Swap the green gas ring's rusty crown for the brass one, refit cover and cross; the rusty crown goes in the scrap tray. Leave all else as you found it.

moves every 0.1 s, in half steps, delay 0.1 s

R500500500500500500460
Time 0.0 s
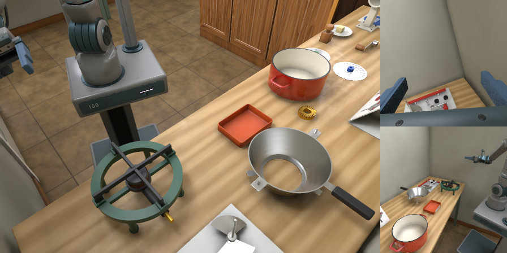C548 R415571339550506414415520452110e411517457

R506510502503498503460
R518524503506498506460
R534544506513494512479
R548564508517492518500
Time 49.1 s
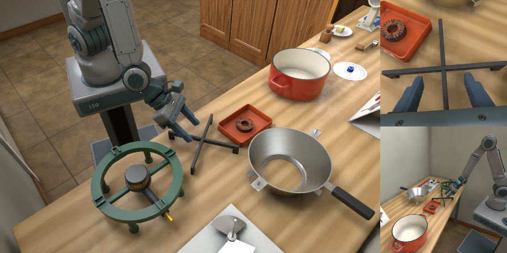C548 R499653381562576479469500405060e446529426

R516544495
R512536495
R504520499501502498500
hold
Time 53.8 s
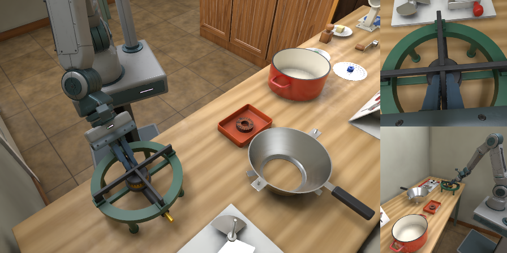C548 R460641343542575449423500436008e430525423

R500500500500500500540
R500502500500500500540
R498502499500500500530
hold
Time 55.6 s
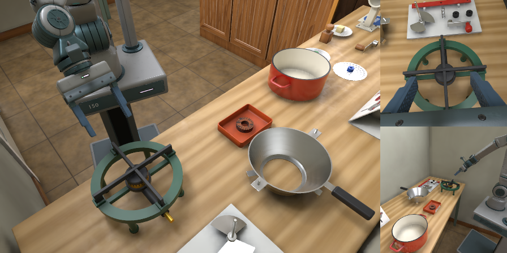C548 R453610351542575450424500436078e414517452

hold
hold
hold
hold
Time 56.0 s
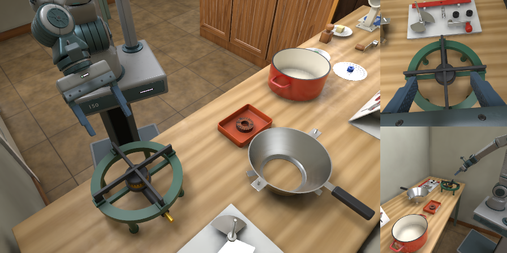C548 R453610351542576450424500436078e414517452

hold
hold
hold
hold
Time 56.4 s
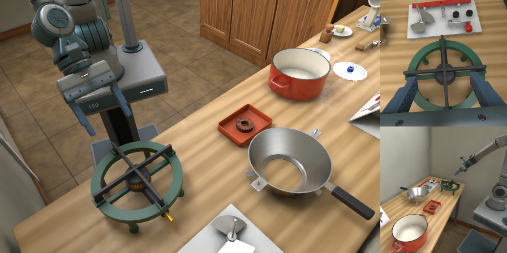C548 R453610351542575450424500436078e414517452

done
